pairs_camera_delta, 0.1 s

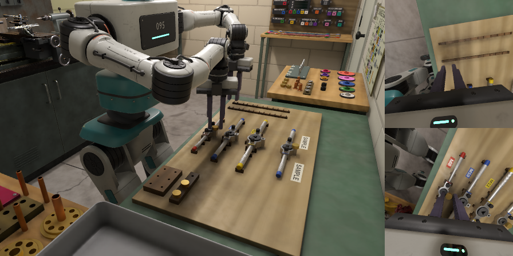R 80 -11 963, 0 89 45, 99 4 -9, 26. L 172 -130 1171, 0 90 45, 90 19 -39, 21. Base. Camera 483, 0 -90 -45

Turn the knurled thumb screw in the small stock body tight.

R: position x=+0 y=+1 z=+0 rotation rx=+0.0 ry=-4.1 rz=-2.0 grip=+9 | L: position x=+0 y=+0 z=+0 | base forward=+0 left=+0 turn_left=+0.0
